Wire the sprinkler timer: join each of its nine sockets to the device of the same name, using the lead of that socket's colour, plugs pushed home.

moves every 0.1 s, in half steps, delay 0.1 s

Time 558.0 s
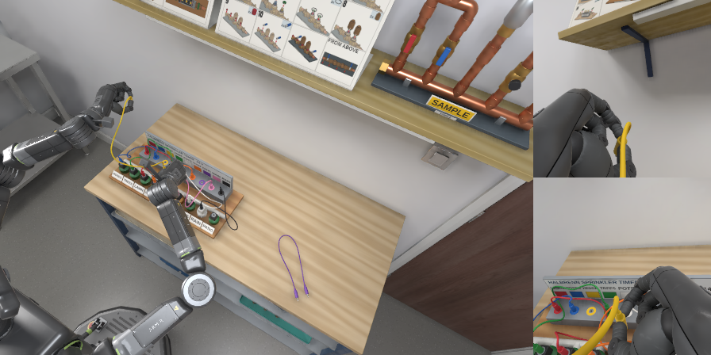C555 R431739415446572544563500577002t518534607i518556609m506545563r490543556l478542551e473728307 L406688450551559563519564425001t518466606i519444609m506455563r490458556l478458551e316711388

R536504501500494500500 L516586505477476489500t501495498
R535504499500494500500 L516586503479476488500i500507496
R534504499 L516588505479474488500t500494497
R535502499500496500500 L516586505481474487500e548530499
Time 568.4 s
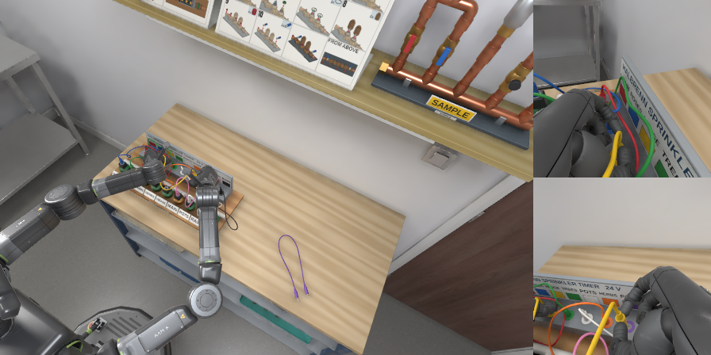C555 R456748417441572537553500585002t517534607i518556609m506545563r490543556l478542551e477735301 L417770454534576556586500449005t517468606i518438608m507457574r490459564l478461558e352744380

Lt500499500i500503500r500501501
L497502497t500497500i501505500e500496500
L497506497t500497500
Lt500497500
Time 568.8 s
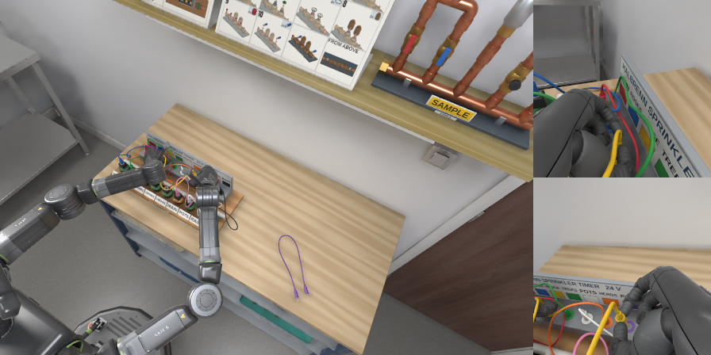C555 R456748417441572537553500585002t517534607i518556609m506545563r490543556l478542551e477735302 L417770454534575556586500448001t517466606i518442608m507457574r490460566l479461559e352744380

L497502497t500501500
L497504497t501497498i501505497m500500499r500500499l500500499
L497510499t500501500i500501500m499500500r500500501l500500501
L496512499t500497499i500503499r500499500l500500499
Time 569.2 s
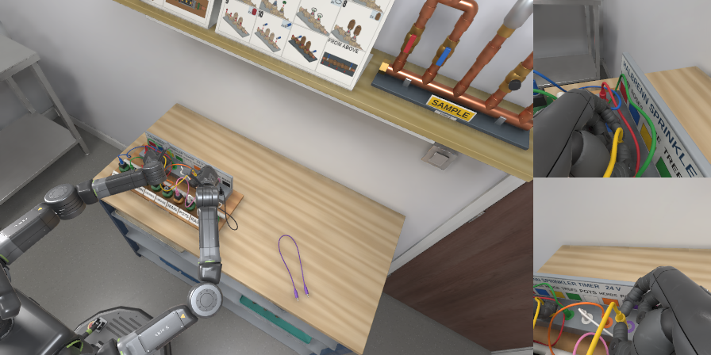C555 R456748417441572537553500585002t517534607i518556609m506545563r490543556l478542551e477735302 L417771453534575556586500449000t518464606i519445607m507457574r490460565l479461559e352744380

L495514497t500493497i501507497m500500497r500499498l500500498
L496522499t501489494i502510495r500500497l501500497
L496530499i501509496m500500497r500500497
L495534497t500491495i500506498m500500497r500500497l501499497
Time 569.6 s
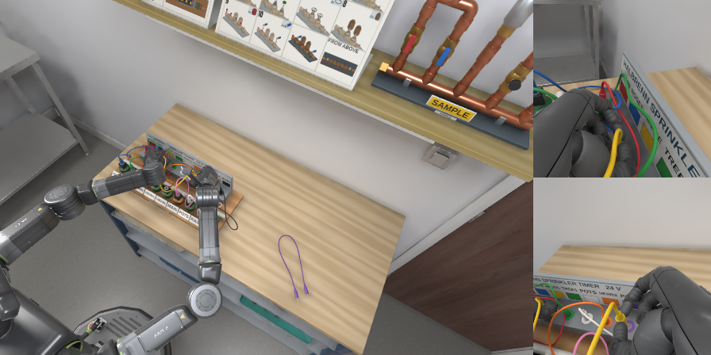C555 R456748416441572537553500585002t517534607i518556609m506545563r490543556l478542551e477735302 L417772454534575557586500448000t519463606i521448604m506457571r490460564l479461557e352745380

L494538496t499493497i499504500m500500497r500500497
Lm500500497r500500497l500500498
Lm500500497r500500497l500500498
Lt499492497m500500497l500500498
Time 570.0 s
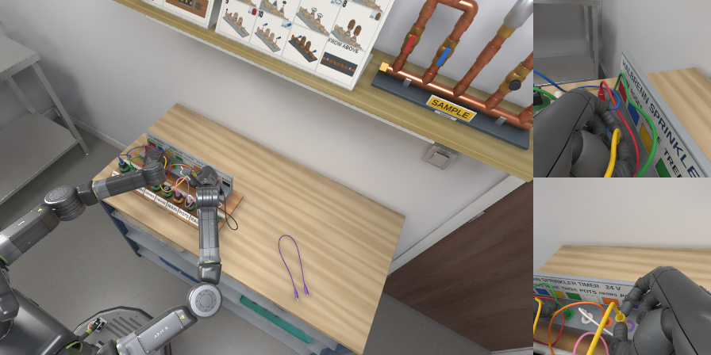C555 R456748416441572537553500585002t517534607i518556609m506545563r490543556l478542551e477735302 L417772454534574557586500448000t520463605i520449603m506457568r490460560l479460554e352745380

Lm500500497r500499497l500499498
hold
L495538491t499493497m500499498l500499499
L495540491r499499499l500499499
L495542491
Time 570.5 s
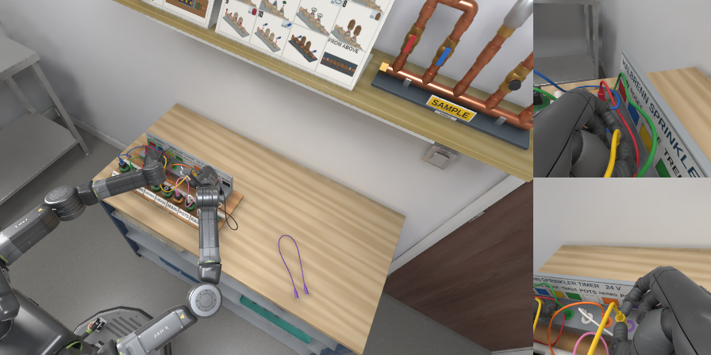C555 R456748416441572537553500585002t517534607i518556609m506545563r490543556l478542551e477735302 L417773455534574557586500448000t520463605i520450602m506456564r490459557l478459552e352745380

Li500501503m500499499l500499499
Lr500499499
hold
hold
hold
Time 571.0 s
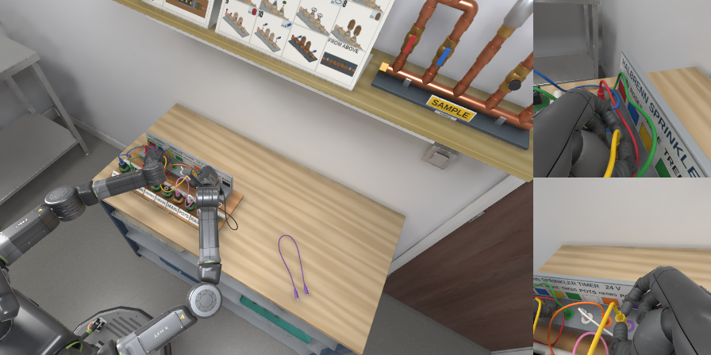C555 R456748416441572537553500585002t517534607i518556609m506545563r490543556l478542551e477735302 L417773455534574557586500448000t521463605i521450601m506455563r490457556l478458551e352745380

L492542490
L492544490
hold
L494544489
Rt502512494i503487491 Lt497494498
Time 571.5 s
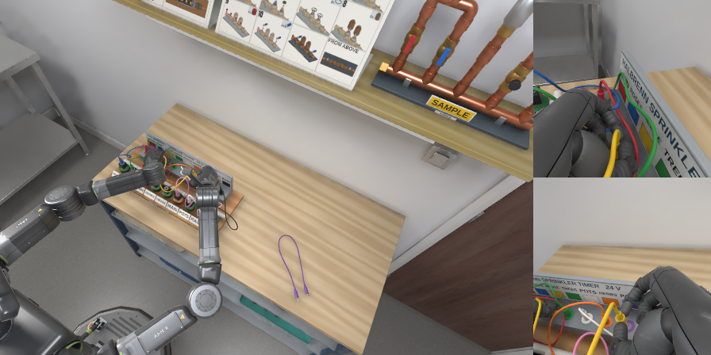C555 R456748416441572537553500585002t517534607i518556609m506545563r490543556l478542551e477735302 L417773455535574557586500448000t521463605i521450601m506455563r490457556l478458551e352745380

hold
hold
L496522495498500501500t497495498i499499504m500500501r500500501l500500501
L497502497500500500500t497498499i499495505m500501505r500501502l501502502
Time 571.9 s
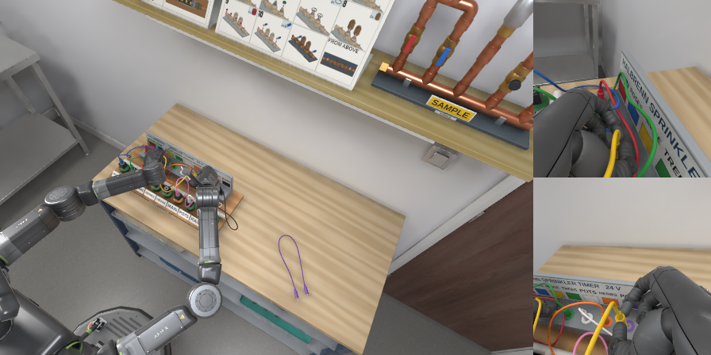C555 R456748416441572537553500585002t518534607i518556609m506545563r490543556l478542551e477735302 L417773455534574557586500448000t521463605i521450601m506455563r490457556l478458551e352745380

L497494497t497503500i498490506m500501506r500502505l501503504
L496490495500500500500t497504501i498489506m500503507r500502508l501502508
L497484491t497505501i498492503m500501507r500501507
L497482491500500500500i499495501l500500504
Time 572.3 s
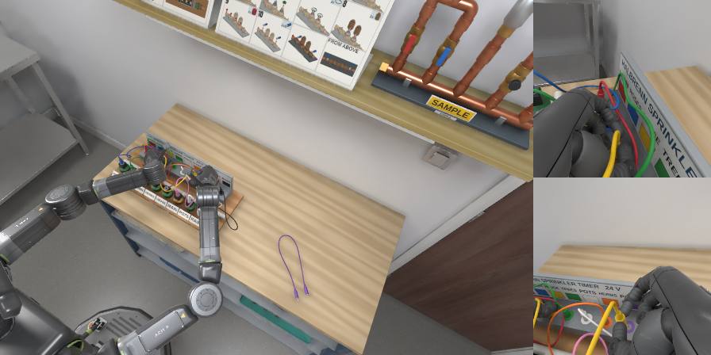C555 R456748417441572537553500585002t518534607i518556608m506545563r490543556l478542551e477735302 L417772454534575556586500448002t518466606i519441608m506457570r490460563l479461557e352745380

L498488494i499499500m500500502r500500502
Lm500499501
Lt501500500i500501500
hold
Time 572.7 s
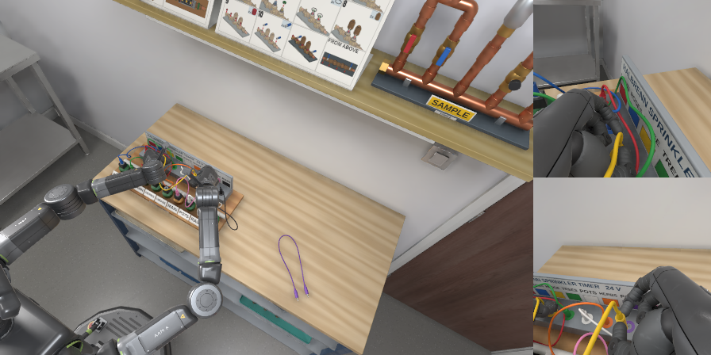C555 R456748417441572537553500585002t518534607i518556608m506545563r490543556l478542551e477735301 L417770453534575556586500449006t517468606i518438608m506457574r490460566l478461559e352744380

hold
L494500496t500495500i501505500
L493502492
L494502494
hold
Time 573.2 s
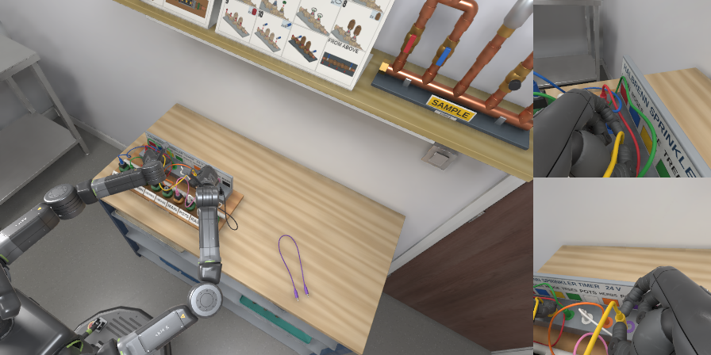C555 R456748417441572537553500585002t518534607i518556608m506545563r490543556l478542551e477735302 L417770453534575556586500448001t518465607i519442608m506456574r490460566l478461559e351744381

L497504497t500502499i500501499
L497510499t501499498i501506497m500500499r500500499
L497514499t501492495i502511494m500500497r500500497l501500497
L498514501t502487493i503514492
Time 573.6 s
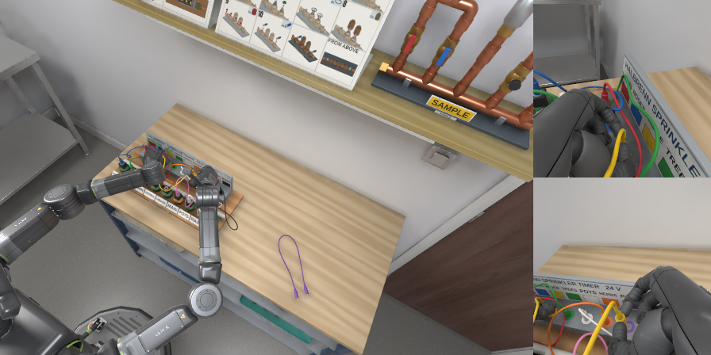C555 R456748417441572537553500585002t518534607i518556608m506545563r490543556l478542551e477735302 L417771453534575556586500448000t518464606i519444607m506456574r490460566l478461559e351745381

L496518501t500490495i501510495m500500497r500500497
L496524501t500491496m500500497r500500497l501500498
Li502508496m500500497l501500498e500504500
Lt499492497i501507497m500500497r500500497l500500498
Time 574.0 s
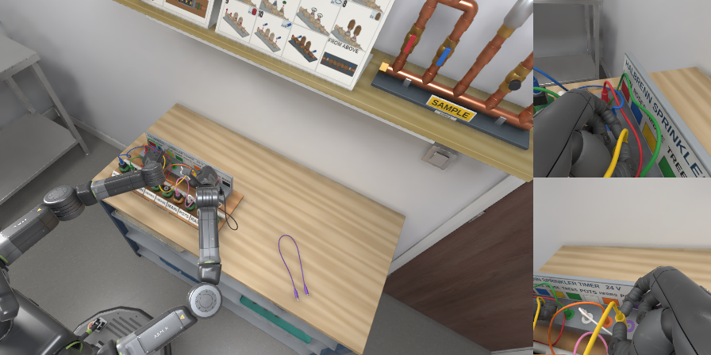C555 R456748416441572537553500585002t518534607i518556608m506545563r490543556l478542551e477735302 L417772453534575557586500448000t519465605i519446607m507456570r490460562l479461556e351746380

L495522504m500500497l500500498
Lm500500497r500499497l500500498
Lm500500497l500499498
Lt498493497m500500497
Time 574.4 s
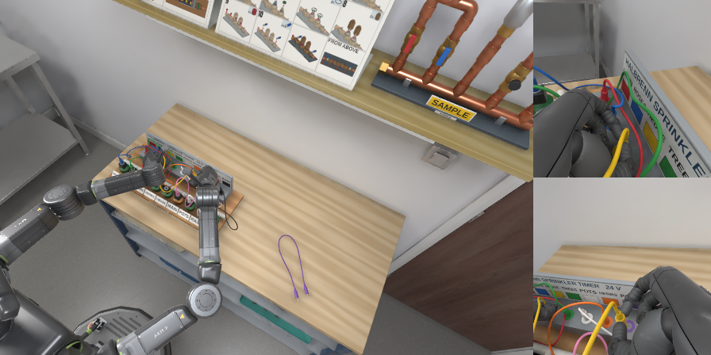C555 R456748417441572537553500585002t518534607i518556608m506545563r490543556l478542551e477735302 L417773453534575557586500448000t520465605i519446606m507456566r490460559l479461553e351745381

L497510499t499495498i501504498m500500499
L497504499t498500500i500497500m500500502r500500502l500500502
L497498497500500500500t498506502i499490501m500500509r500501506l500501506
L494498496t497509502i498487502m500500509r500501505l500501505
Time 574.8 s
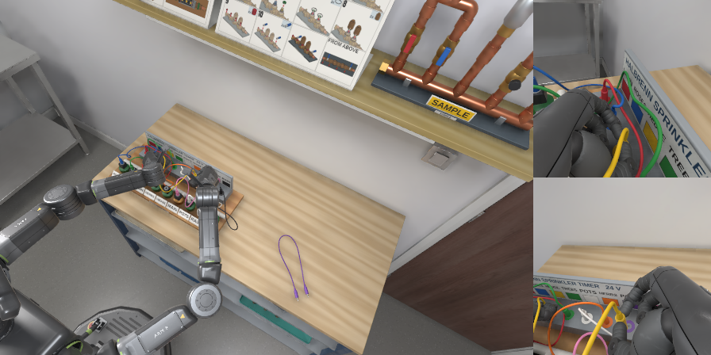C555 R456748417441572537553500585002t518534607i518556608m506545563r490543556l478542551e477735302 L417773453534575556586500448000t520464605i519445606m507456565r490459559l479460553e351745381

L492494490t497510502
L488488483t499506500i499495500m500500503r500500502l500500502
L484478476t500501500r500500502
L480470471
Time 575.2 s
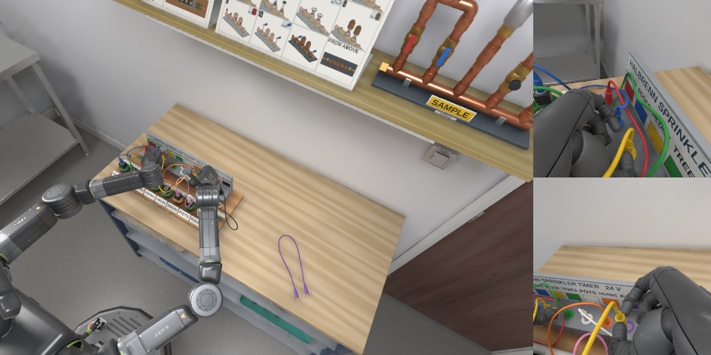C555 R456748417441572537553500585002t518534607i518556608m506545563r490543556l478542551e477735302 L415772451534575557586500448015t517474607i517433608m507457574r491460564l478461558e348746382

R493496498500502500500 L479452467t500499500r500500502l500500501
R488494496502506499500 L477428463
R480490492502512499500 L480406465500500500500e489458510
R472488492502520499500 L481394468499504503500e492448509
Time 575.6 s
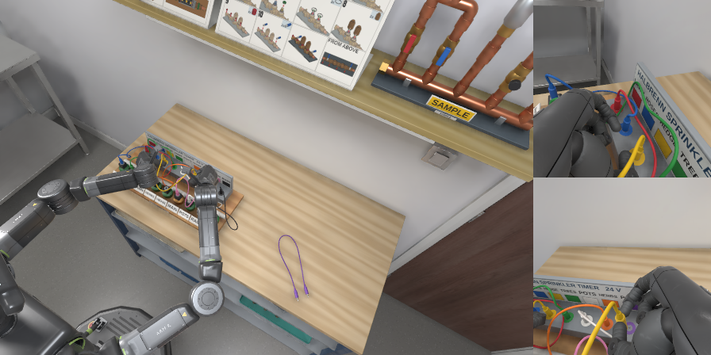C555 R456748418442572538555500583002t518534607i518556608m506545563r490543556l478542551e478735301 L413765447536574557585499448014t517473607i517432608m507457574r491460566l479461559e343745384

R463488497502528499500 L480400477497510505500e488450508
R458494506499534498500 L484440489495518504500
R457496510500536500500 L483470499496524501500
R457494510500536500500 L479486499500532500500
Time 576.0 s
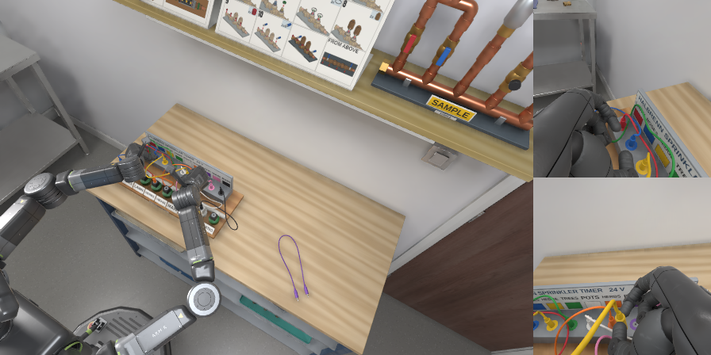C555 R448746417452572550571499570002t518534607i518556608m506545563r490543556l478542551e477732302 L409748442540574553580500440014t517473607i517432608m507457574r491460566l478461559e338737386

R455490504502536499500 L472494490500536500500
R454486500502538499500e466480538 L468494485502536499500
R454486500501538497500e461478540 L468494485501536497500
R455486504501538497500e451480548 L470496487499536498500
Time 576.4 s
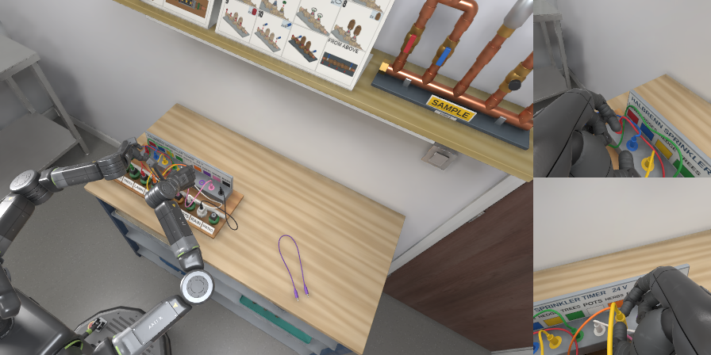C555 R440745419467571562587498549002t518534607i518556608m506545563r490543556l478542551e472729308 L404747440552574542563500422014t517473607i517432608m507457574r491460566l478461559e324739390

R455490504502536499500t500513493e445484550 L470496487500538500500
R457490504502538499500e439484550 L470498487500538500500
R460498499499534498500e439486545 L470496487501538497500
R462512494499528498500 L472496486501536497500
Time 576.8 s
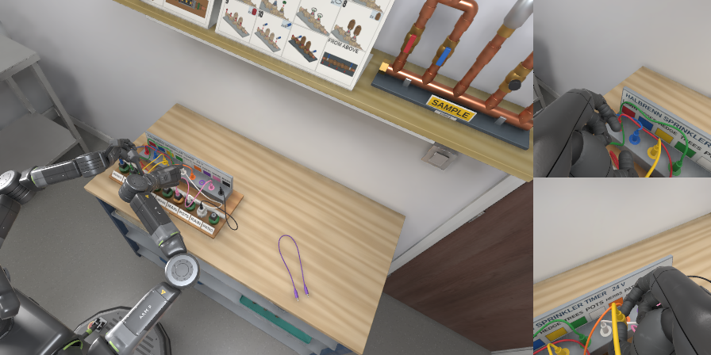C555 R432743421485571569597496524002t517534607i518556609m506545563r490543556l478542551e461725318 L399746437562574527540500408014t517473607i517432608m507457574r491460566l478461559e309742390

R470532491502522499500 L472496486500536500500
R479552488500514500500 L474496485500538500500
R489564487500506500500 L475496487499538498500e441500486
R494568487500502500500 L472496486499538498500e442498483
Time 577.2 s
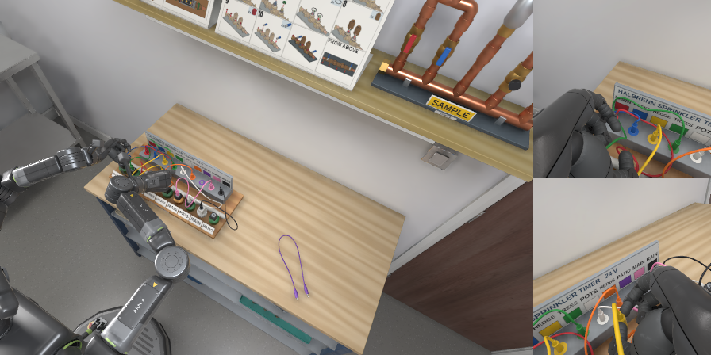C555 R426751420495571570599496511002t517534607i518556609m506545563r490543556l478542551e454727323 L393746434567573509514500401014t517473607i517432608m507457574r491460566l478461559e295744388

R497564491 L472496486499536498500e448498483
R498550494 L472496486500536500500
R501536496 L472498486500536500500
R501522497 L472496486501538497500
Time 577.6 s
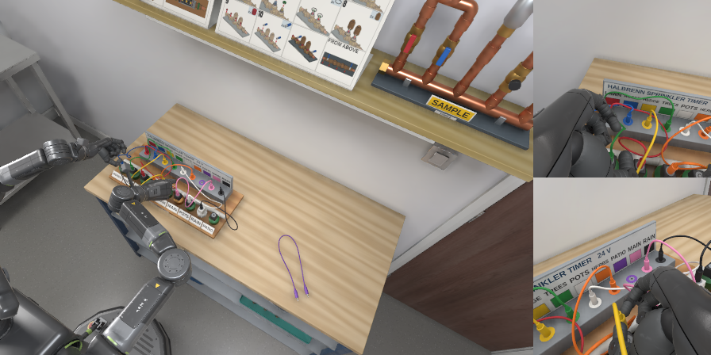C555 R425763418496571570599496510002t517534607i518556609m506545563r490543556l478542551e454734323 L387746431568573491488499401014t517473607i517432608m507457574r491460566l478461559e285743385

R501512497 L475496487501536497500
Rt502514493 L477494489499532498500
L484494490500524500500
L489498493500516500500
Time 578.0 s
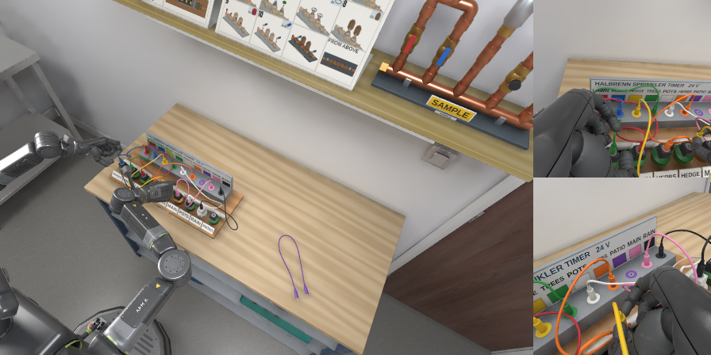C555 R425766418496571570599496510002t518534607i518556609m506545563r490543556l478542551e454736323 L382745429565572475465500406014t517473607i517432608m507457574r491460566l478461559e279744382

L494498494500510500500
hold
hold
hold
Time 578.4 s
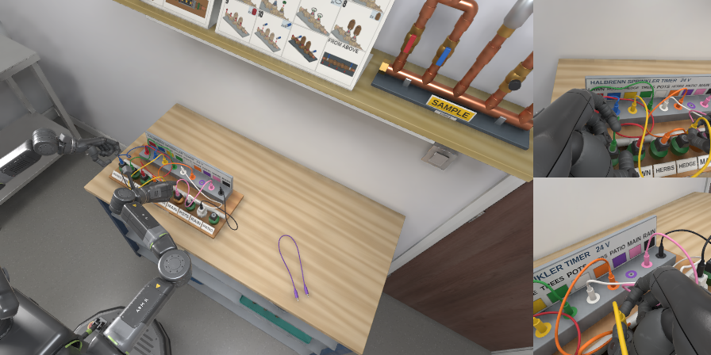C555 R425766418496571570599496511002t518534607i518556609m506545563r490543556l478542551e454736323 L380745428564572471459500409014t517473607i517432608m507457574r491460566l478461559e278744382

hold
hold
R503498497 L504498494
hold
hold
L501498497
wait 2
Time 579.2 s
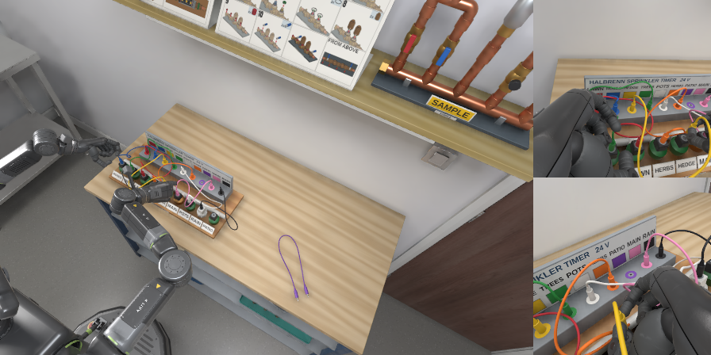C555 R426766418496571570599496511002t518534607i518556609m506545563r490543556l478542551e454736323 L381745428564572471459500409014t517473607i517432608m507457574r491460566l478461559e278744382

R501502496
R498506494501502502500e498498501
R498510494
R499508496
R501508496499500503500
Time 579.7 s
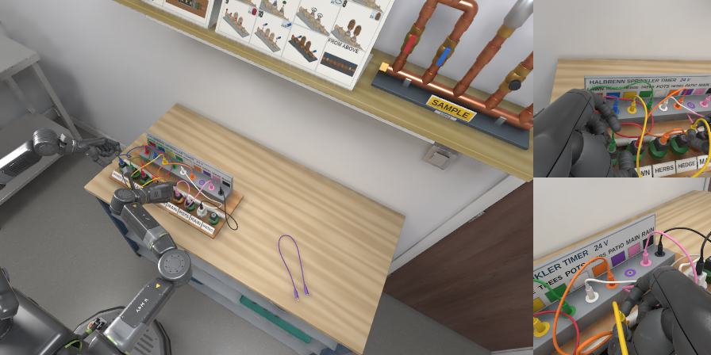C555 R425767418496571570599496510002t518534607i519556609m506545563r490543556l478542551e454736323 L381745428564572471459500409014t517473607i517432608m507457574r491460566l478461559e278744382

R503508495
R503506495
R503506495
hold
